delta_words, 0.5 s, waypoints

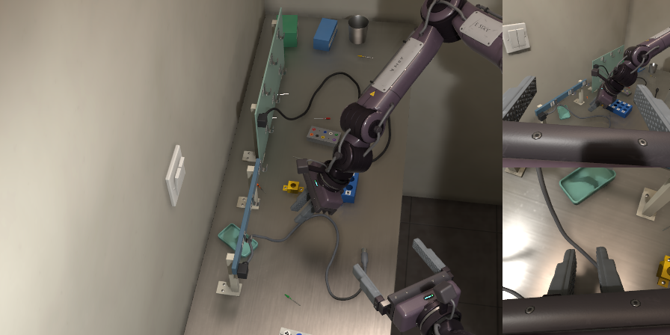R 7 1478 1068, -56 82 -8, -22 -7 97, 22. L 154 1161 733, -46 7 89, 89 10 45, 110. Camera 2381, -5 77 63, 100 7 0

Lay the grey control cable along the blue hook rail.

R right 43 down 51 away 41 tipnear 4 cw 2 tipleft 3 L left 1 down 1 near 1 tipaway 0
